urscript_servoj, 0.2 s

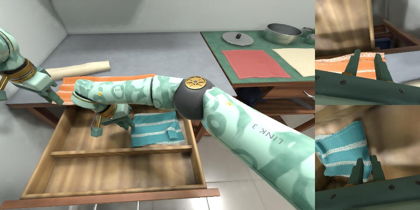R joints 100 -23 -102 54 -141 125 -145, 493 99 704, -1 -38 -92, 0 92 -38, 18. L joints 93 65 -66 107 123 -119 59, 549 349 818, 8 -1 -100, 36 93 3, 32. Torso joints 135. Base. Head -3 52. Camera 242 -4 1157, 61 -3 -79, -5 -100 0
servoj([1.7382, -0.4035, -1.7721, 0.9462, -2.4621, 2.1889, -2.5385]) # right
rq_move(212) # right
servoj([1.6258, 1.1263, -1.1574, 1.8658, 2.1449, -2.0725, 1.0359]) # left
rq_move(181) # left
set_torso([0.135])
set_base([0.000, 0.000, 0.0000])
set_head([-0.0532, 0.9076])

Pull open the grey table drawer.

servoj([1.7510, -0.3652, -1.7256, 1.0133, -2.4397, 2.1434, -2.4863]) # right
servoj([1.6250, 1.1253, -1.1577, 1.8642, 2.1439, -2.0719, 1.0350]) # left
set_base([0.000, 0.000, -0.0001])
set_head([-0.0521, 0.9074])
